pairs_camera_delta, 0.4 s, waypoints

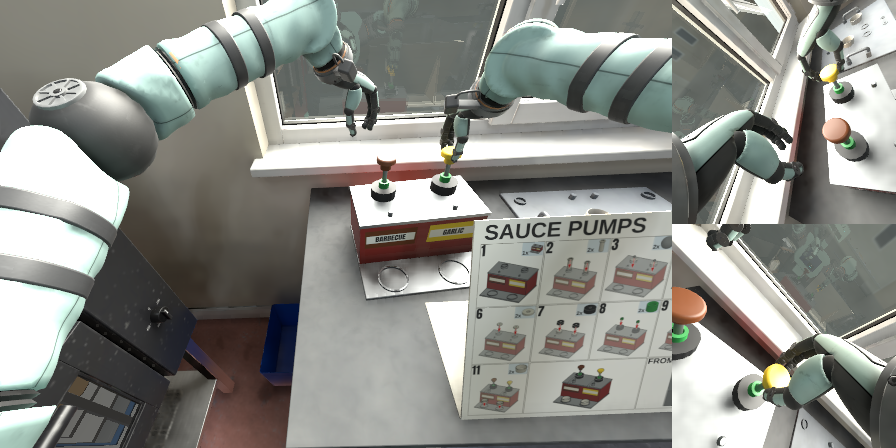R 231 -147 521, 4 73 69, 0 -69 73, 31, tips 13 16 104, 20 59 105, 5 60 105. L 49 -191 514, 5 73 68, -72 50 -48, 27, tips 12 -19 104, 20 -59 105, 6 -59 105. Base. Head 13 31. Camera 486, -5 -73 -68

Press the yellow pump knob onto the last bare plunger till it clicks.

R: position x=+1 y=+12 z=+13 rotation rx=-0.5 ry=+0.0 rz=-0.1 grip=-15 thumb thumb_x=+5 thumb_y=+41 thumb_z=-19 index index_x=-3 index_y=-22 index_z=-8 middle middle_x=-1 middle_y=-21 middle_z=-9 | L: position x=+0 y=+0 z=+2 rotation rx=-0.2 ry=+0.0 rz=+0.0 grip=+1 thumb thumb_x=+0 thumb_y=+0 thumb_z=+0 index index_x=+0 index_y=+0 index_z=+0 middle middle_x=-1 middle_y=-1 middle_z=+0 | base forward=+0 left=+0 turn_left=+0.0
